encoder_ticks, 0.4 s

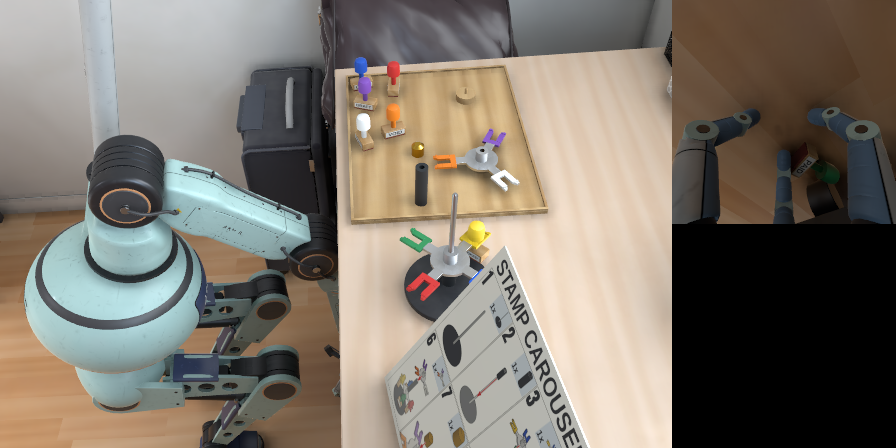R joints 2 110 51 5 6 -21, 341 -13 22, -2 0 -100, 97 25 -2, 62, tips 0 -39 147, 34 20 147, -34 19 147. Torso joints 9. Base. Camera 252 -887 1644, 6 67 -74, 98 -17 -7
2066,3295,2631,2105,2120,1810,62,0,-39,147,34,20,147,-34,19,147,9,0,0,2048

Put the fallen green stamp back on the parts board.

2107,3305,2614,2171,2121,1775,62,0,-39,147,34,20,147,-34,19,147,9,0,0,2048
